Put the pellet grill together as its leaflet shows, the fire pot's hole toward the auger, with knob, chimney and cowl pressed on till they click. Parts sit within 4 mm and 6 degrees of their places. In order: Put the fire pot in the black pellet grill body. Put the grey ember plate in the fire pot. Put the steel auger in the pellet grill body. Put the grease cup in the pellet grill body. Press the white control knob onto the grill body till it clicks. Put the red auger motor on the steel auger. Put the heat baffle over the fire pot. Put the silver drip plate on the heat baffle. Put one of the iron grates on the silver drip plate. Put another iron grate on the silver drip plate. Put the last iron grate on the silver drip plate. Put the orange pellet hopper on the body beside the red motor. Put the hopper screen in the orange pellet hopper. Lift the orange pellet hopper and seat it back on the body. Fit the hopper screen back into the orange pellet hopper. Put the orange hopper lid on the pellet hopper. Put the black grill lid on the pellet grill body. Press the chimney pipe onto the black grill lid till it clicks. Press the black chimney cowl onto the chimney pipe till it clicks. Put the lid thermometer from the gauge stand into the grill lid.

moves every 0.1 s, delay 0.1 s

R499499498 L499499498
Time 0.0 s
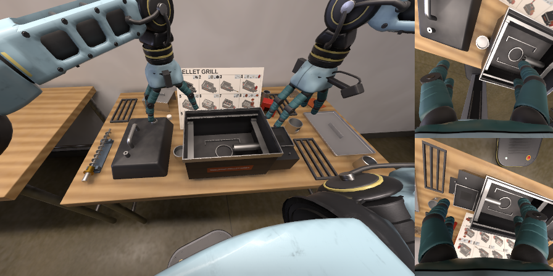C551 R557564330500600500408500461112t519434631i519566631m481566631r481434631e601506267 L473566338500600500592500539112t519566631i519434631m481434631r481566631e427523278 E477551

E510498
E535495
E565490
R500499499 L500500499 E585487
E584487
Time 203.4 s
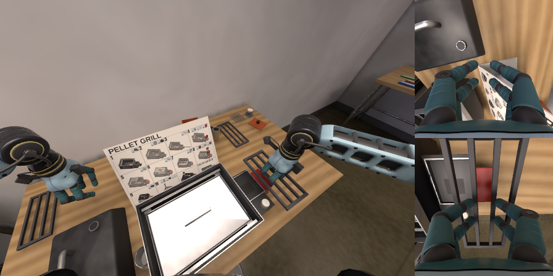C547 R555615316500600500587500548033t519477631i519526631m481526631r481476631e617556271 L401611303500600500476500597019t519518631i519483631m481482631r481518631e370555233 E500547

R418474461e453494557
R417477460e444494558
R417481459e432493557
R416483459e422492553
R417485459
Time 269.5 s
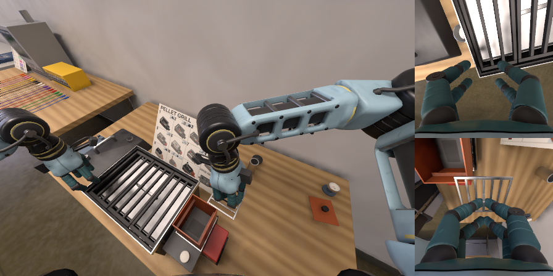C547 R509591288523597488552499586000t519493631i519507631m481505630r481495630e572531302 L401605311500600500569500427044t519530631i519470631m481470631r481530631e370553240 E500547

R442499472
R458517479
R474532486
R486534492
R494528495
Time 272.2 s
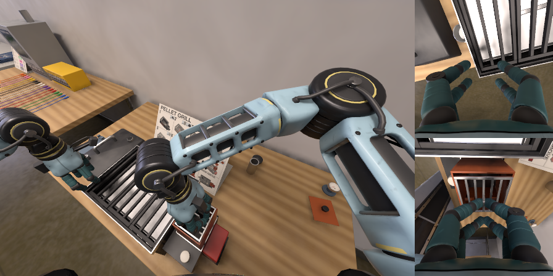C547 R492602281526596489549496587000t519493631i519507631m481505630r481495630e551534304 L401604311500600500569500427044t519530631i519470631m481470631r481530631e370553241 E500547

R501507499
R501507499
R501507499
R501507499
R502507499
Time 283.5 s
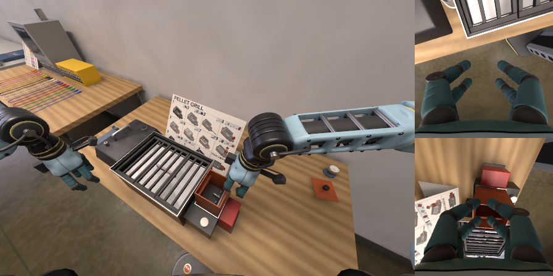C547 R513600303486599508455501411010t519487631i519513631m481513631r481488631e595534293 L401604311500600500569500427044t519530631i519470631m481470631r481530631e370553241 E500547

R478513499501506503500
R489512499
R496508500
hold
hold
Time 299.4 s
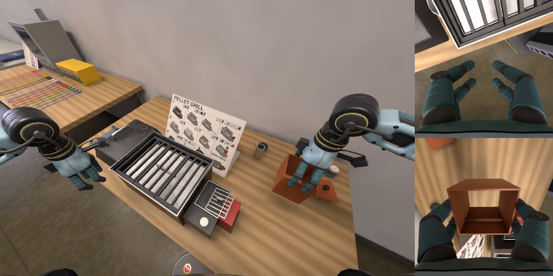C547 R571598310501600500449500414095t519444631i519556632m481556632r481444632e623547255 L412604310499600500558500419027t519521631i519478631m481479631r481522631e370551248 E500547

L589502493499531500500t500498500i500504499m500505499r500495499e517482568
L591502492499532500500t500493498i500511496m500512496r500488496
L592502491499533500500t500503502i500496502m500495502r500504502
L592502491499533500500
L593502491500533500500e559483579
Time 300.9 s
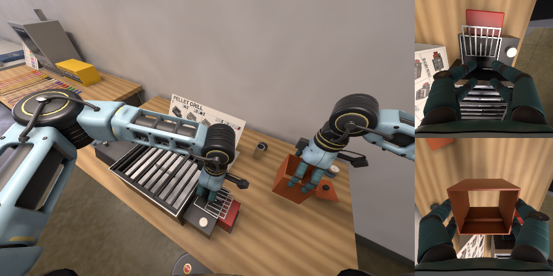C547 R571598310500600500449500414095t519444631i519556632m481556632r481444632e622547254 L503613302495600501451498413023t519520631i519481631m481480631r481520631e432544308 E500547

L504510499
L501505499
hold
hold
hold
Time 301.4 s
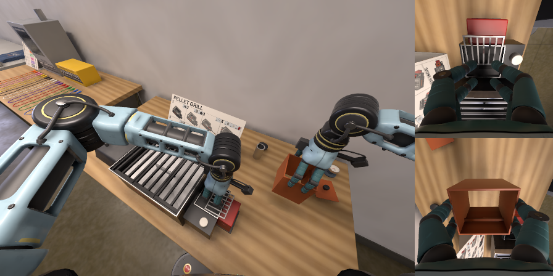C547 R571598310500600500449500414095t519444631i519556632m481556632r481444632e622547254 L506616302496600502449500414023t519520631i519481631m481480631r481520631e433546308 E500547

hold
hold
L498499499
L497499499
hold
Rt500518502m500474502 L497500499
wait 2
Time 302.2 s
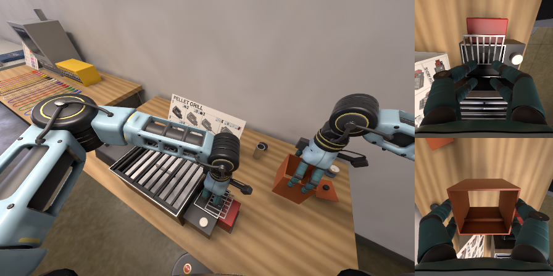C547 R571598310500600500449500414095t519445631i519556632m481556632r481444632e622547254 L505616302496600502449500414023t519520631i519481631m481480631r481520631e432546308 E500547

hold
L499502499t500495500i500504500m500504500r500496500
L499506499t500496498i500505498m500506498r500494498
L500515499t500496500i500503500m500504500r500496500
L500523499500501500500t500495499i500507498m500507498r500492498
L500528499t500500501i500500501m500500501r500500501
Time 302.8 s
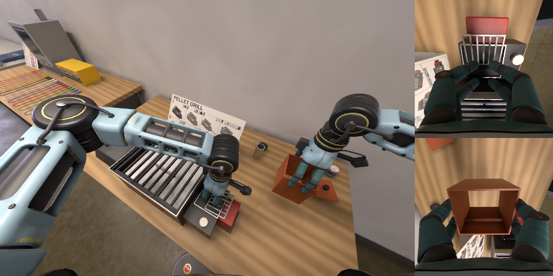C547 R571598310500600500449500414095t519445631i519556632m481556632r481445632e622547254 L505619302496600502449500414015t519516630i519484630m481485630r481515631e433548308 E500547

L499529499t500496499i500507498m500507498r500493498
L499522499t500502501i500498501m500498501r500503501
L499515499
hold
hold
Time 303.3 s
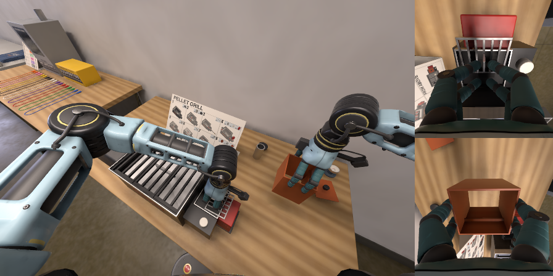C547 R571598310500600500449500414095t519445631i519556632m481556632r481445632e622547254 L505628302496600502448499414013t519515631i519486630m481486631r481514631e434552308 E500547

hold
hold
Lt500495500i500504500m500504500r500495500
hold
Lt500494500m500505500r500495500
Lt500494500i500504500m500505500r500495500
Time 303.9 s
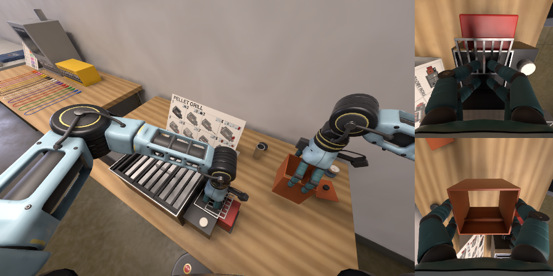C547 R571598310500600500449500414095t519445631i519556632m481556632r481445632e622547254 L505628302496600502448499414007t519511631i519488631m481488631r481511631e434552308 E500547

Lt500494500i500504500m500505500r500495500
Li500504500m500505500r500495500
Lt500498499i500501500m500501500r500499500
Lt500493496i500510496m500508496r500491496
Lt500487493i500518490m500517490r500483490
Lt500484491i500524486m500522486r500478486
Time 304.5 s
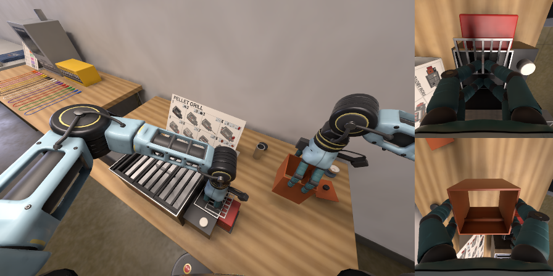C547 R571598310500600500449500414095t519445631i519556632m481556632r481445632e622547254 L505628302496600502448499414000t519506631i519491631m481494630r481505630e434552308 E500547

Lt500485492m500521488r500479487
L499498499i500523487
L499495499
L499485499
L499472499
L497455500
L493441501500500501500
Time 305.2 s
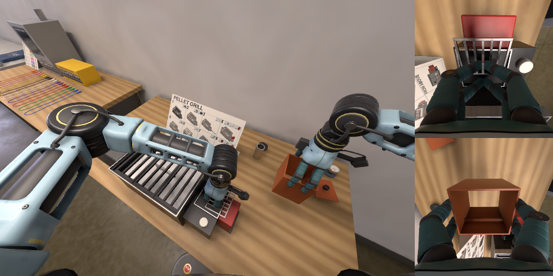C547 R571598310500600500449500414095t519445631i519556632m481556632r481445632e622547254 L505625302496600502448500414000t519505630i519491631m481495630r481505630e434550308 E500547

L481437505501500502500
L467441510501500503500
L448454518502500504500
L433468524503500505500
L420479529503500507500e437488476
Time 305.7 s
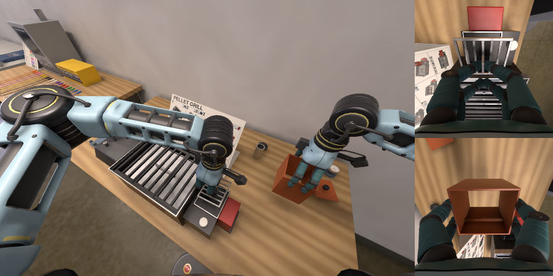C547 R571598310500600500449500414095t519445631i519556632m481556632r481445632e622547254 L495603306494600504448500414000t519505630i519491631m481495630r481505630e420539305 E500547

L414485531504500507500e436491470
L410488532504499508500
L410489532504499508500
L410490531504499508500
L412491530504500508500
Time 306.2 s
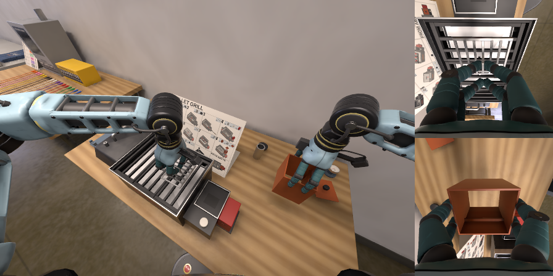C547 R571598310500600500449500414095t519445631i519556632m481556632r481445632e623547254 L464597319486599509449500414000t519505630i519491631m481495630r481505630e396538292 E500547

L421492526504500507500
L434493522503500507500
L453495515
L470497510
L484498505
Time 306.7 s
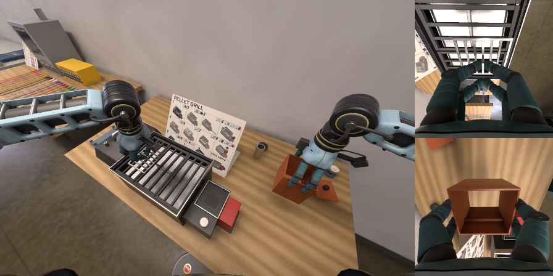C547 R571598310500600500449500414095t519445631i519556632m481556632r481445632e623547254 L439595329479597513448500414000t519505630i519491631m481495630r481505630e385540281 E500547

hold
L497499500501500501500
hold
hold
hold
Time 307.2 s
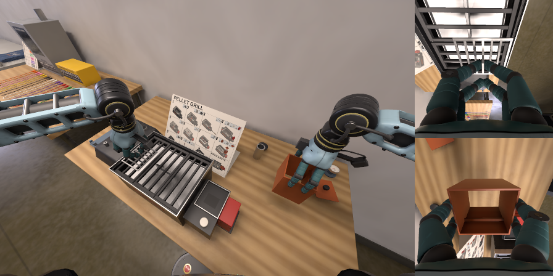C547 R571598310500600500449500414095t519445631i519556632m481556632r481445632e623547254 L436595330478597513449500414000t519505630i519491631m481495630r481505630e384540280 E500547

hold
hold
hold
L500500498
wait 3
R497498499 Lt500486493i500524486
R492497498
R480496497
R465494495
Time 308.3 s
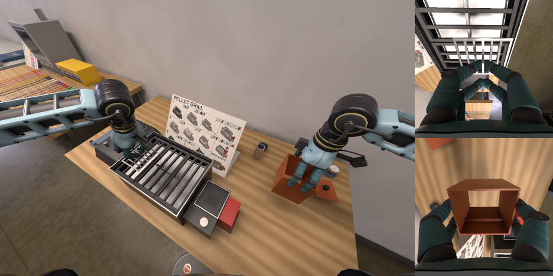C547 R569598310501600500449500414095t519445631i519556632m481556632r481445632e622547256 L436595330477596513449500414000t519505631i519491631m481495630r481505630e384540281 E500547

R446491493
R430489491e473474553 L499499499
R419487490
R413487489
R411487489
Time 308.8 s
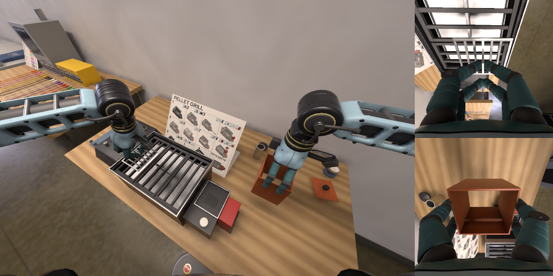C547 R548595308501600500449500414095t519445631i519556632m481556632r481445632e616540270 L436595330477596513449500414000t519505631i519491630m481495630r481505630e384540280 E500547

R410487488
R412490488e429477553
R417495488e428481544
R430509490
R445523492
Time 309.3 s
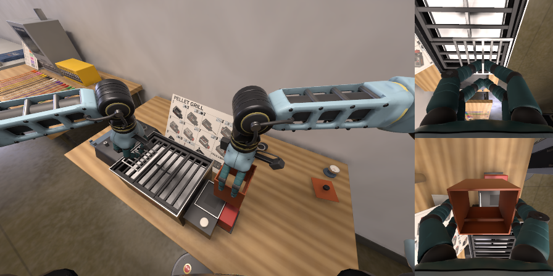C547 R516592305502600499449500414095t519445631i519556632m481556632r481445632e593530292 L436595330477596513449500414000t519505631i519491630m481495630r481505630e385540280 E500547

R464535494
R480540496
R492533498
R498523499
R500512499
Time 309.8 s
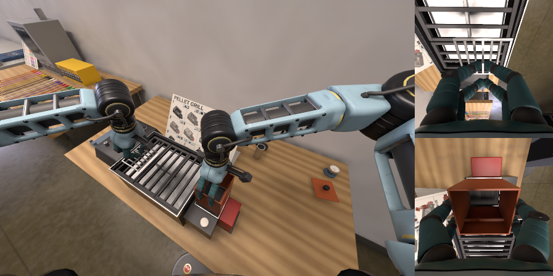C547 R504605304501600499449500414095t519445631i519556632m481556632r481445632e578534301 L436595330478597513449500414000t519505631i519491630m481495630r481505630e385540280 E500547

hold
hold
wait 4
Rt500519501i500472501m500474501r500526501
R502498499
hold
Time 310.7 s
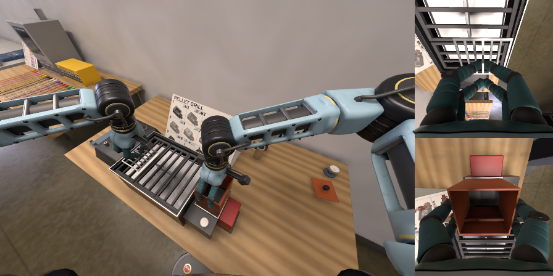C547 R503607304500600500449500414095t519445631i519556632m481556632r481445632e578535301 L436595330478597513449500414000t519505631i519491630m481495630r481505630e385540280 E500547

hold
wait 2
R500499499
R499501499
R499502499
R500504499
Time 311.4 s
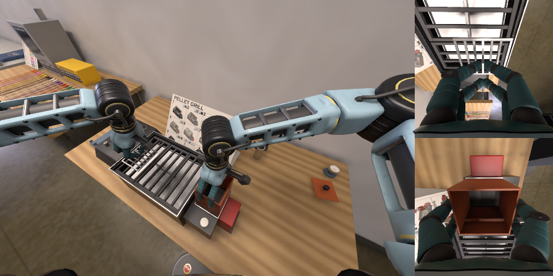C547 R503607304501600500449500414095t519445631i519556632m481556632r481445632e578535301 L436595330478597513449500414000t519505631i519491630m481495630r481505630e385540280 E500547

R500505499 Lt500487494i500525485
R501505499
R501505499
R501505499501500500500
R501506499
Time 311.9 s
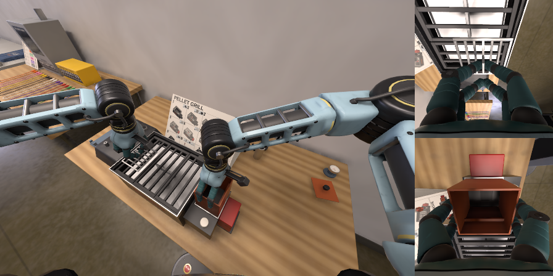C547 R503610304500600500449500414095t519445631i519556632m481556632r481445632e577536302 L436595330478597513449500414000t519506631i519492630m481495630r481505630e385540280 E500547

R501506499
R501506499
R501505499
R501504499
hold
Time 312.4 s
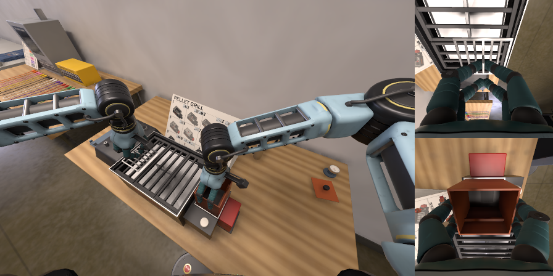C547 R503612304501600500449501414095t519445631i519556632m481556631r481445632e577537302 L436595330478597513449500414000t519506631i519492630m481495630r481505630e385540280 E500547

hold
R501498499
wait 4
R500499498
R500500498t500513502i500480502m500482502r500518502
Rt500504501i500494501m500495501r500505501
Rt500499500i500501500m500501500r500499500
Rt500497500i500503500m500503500r500497500
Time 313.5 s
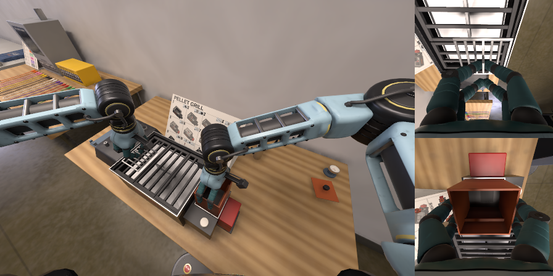C547 R503612304500600500449500414098t519444631i519557631m481558631r481443631e577537302 L436595330478597513449500414000t519506631i519492630m481495630r481505630e385540280 E500547

Rt500494500i500505500m500505500r500495500
Rt500491500i500508500m500508500r500492500
Rt500494500i500505500m500505500
Ri500502500m500502500r500497500
Rt500501500
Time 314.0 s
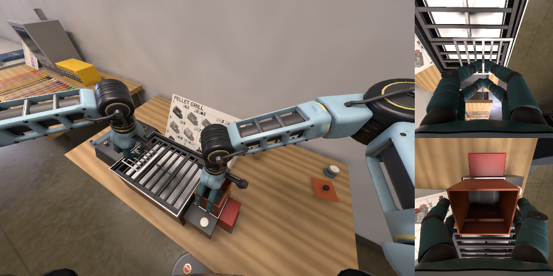C547 R503612304501600500449501414112t519435631i519564631m481565631r481435631e577537302 L436595330478597513449500414000t519506631i519492630m481495630r481505630e385540280 E500547

R501498499
R501495499
R501485499
R501473499
R503458499 L504499498
R508450500 L509499495
R520453502 L522498491
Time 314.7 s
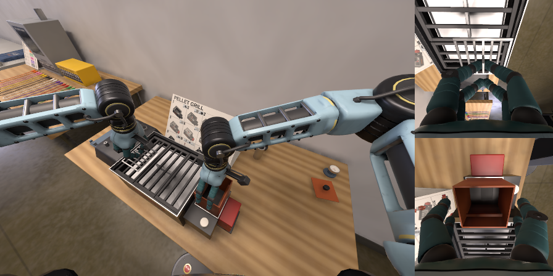C547 R504604304500600501449501414112t519436631i519564631m481564631r481435631e579533300 L436595330478597513449500414000t519506631i519492630m481495630r481505630e385540281 E500547

R534466504 L538497485
R552488507 L557497479
R566508510 L572497473
R576523512499499500500 L582497469500501500500e556486543
R581531512 L588496466
